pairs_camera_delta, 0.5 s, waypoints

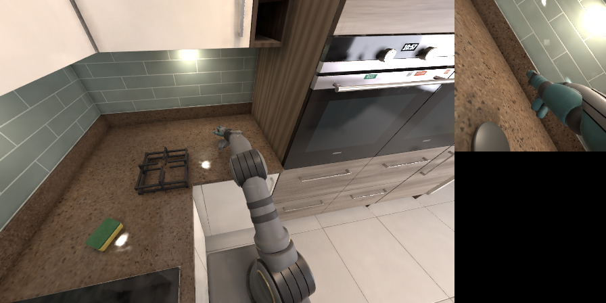R -26 -84 902, -4 34 94, -44 -85 29, 0, tips 54 80 67, 19 67 88, 4 70 93. Base. Head -11 43. Camera 618, 0 -73 -68

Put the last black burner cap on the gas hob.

position x=-7 y=+3 z=+40 rotation rx=+0.7 ry=+0.2 rz=+0.3 thumb thumb_x=+0 thumb_y=+0 thumb_z=+0 index index_x=+0 index_y=+0 index_z=+0 middle middle_x=+0 middle_y=+0 middle_z=+0 | base forward=+0 left=+0 turn_left=+0.0
